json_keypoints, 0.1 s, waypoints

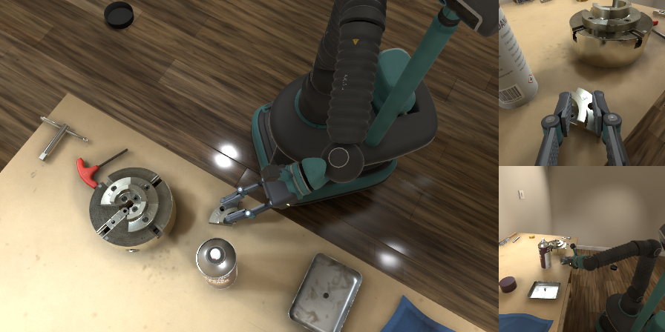R 448 400 886, 92 6 -39, 6 -100 0, 24. Camera 491 653 1779, -10 -35 -93, -97 25 2
{"arm": {"points": [337.6, 393.8, 932.9, 446.6, 422.4, 886.0, 449.2, 378.6, 886.0]}}

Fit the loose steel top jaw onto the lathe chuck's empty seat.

{"arm": {"points": [337.7, 393.8, 933.3, 447.3, 410.4, 886.4, 448.5, 390.4, 886.4]}}
